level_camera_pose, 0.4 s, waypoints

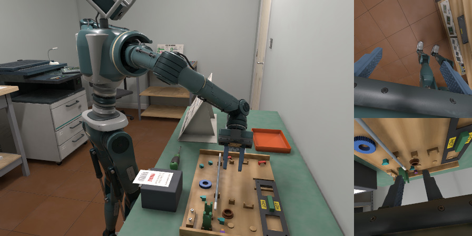R 177 427 688, -19 72 -67, 96 0 -27, 36. L -267 263 1644, 0 100 0, 62 0 -78, 110. Base. Camera 532, 0 35 94, 100 1 0
R544607422481572433596500473036 L433566661500600500562500422110 B500500500

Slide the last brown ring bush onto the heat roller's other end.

R537618395479570431596500471036
